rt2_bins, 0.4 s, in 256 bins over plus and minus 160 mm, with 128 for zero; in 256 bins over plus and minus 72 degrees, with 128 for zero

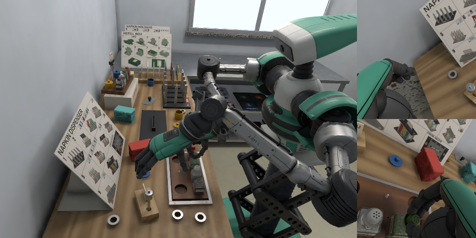R 410 31 101, 4 -1 -100, 94 -34 4, 13, tips 15 32 124, 24 58 126, 6 61 125, -10 43 56, -22 41 51. L 558 322 303, 0 -1 -100, -100 0 0, 96, tips 15 12 123, 21 -106 124, 4 -106 125, -13 -107 122, -28 -104 102. Base. Camera 587 791 751, -11 -84 -53, -99 8 7

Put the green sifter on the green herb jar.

0 128 128 120 128 128 128 254 128 128 128 128 128 128 128 128 128 128 128 128 128 128 128 128 128 128 128 128 128 0 128 128 128 128 128 128 128 128 128 128 128 128 128 128 128 128 128 128
